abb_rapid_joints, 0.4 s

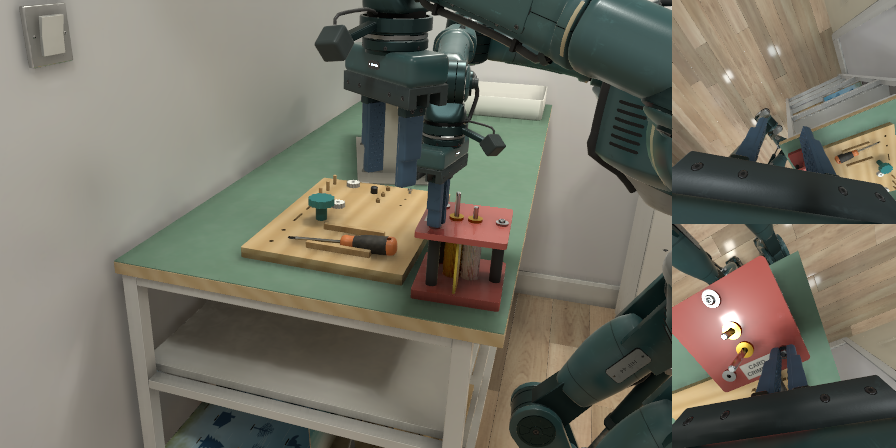R joints 98 9 -96 99 -83 84 -72, 379 43 933, 0 0 -100, 32 95 0, 9. L joints 130 63 -108 98 -69 105 78, 423 345 1105, 0 -1 -100, 69 -73 0, 46. Torso joints 354. Base. Camera 351 989 1310, 18 -90 -39, -98 -20 1
T_ROB_R: MoveAbsJ [97.8,8.8,-95.9,99.2,-83.2,83.9,-71.7], vmax, fine, tool0;
T_ROB_R: g_MoveTo 9.5;
T_ROB_L: MoveAbsJ [130.4,62.5,-108.5,97.7,-69.4,104.9,78.4], vmax, fine, tool0;
T_ROB_L: g_MoveTo 46.3;
Set_torso [354.2];
Set_base [0.0,0.0,0.0];

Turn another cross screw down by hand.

T_ROB_R: MoveAbsJ [99.6,8.5,-98.2,99.2,-81.6,81.9,-20.4], vmax, fine, tool0;
T_ROB_R: g_MoveTo 0.5;
T_ROB_L: MoveAbsJ [130.3,62.7,-108.5,98.0,-69.5,104.7,78.5], vmax, fine, tool0;
Set_torso [356.2];
Set_base [0.0,0.1,0.0];
